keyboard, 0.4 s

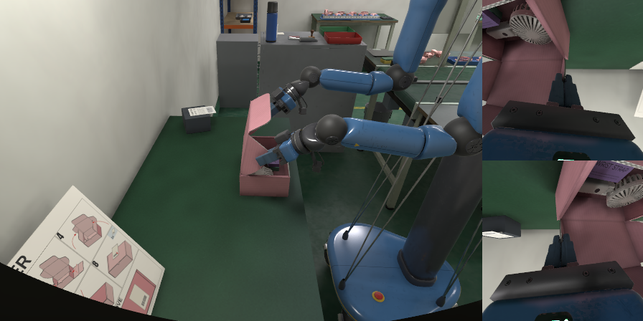R 75 496 1010, -77 60 -22, 32 7 -94, 6. L 59 495 734, -73 61 32, -44 -6 -89, 6. Base. Camera 648, 0 56 83, 100 1 0

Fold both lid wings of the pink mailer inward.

R> d3 s22 k3 e22 x6 L> d5 w22 i3 q22 l1 x6
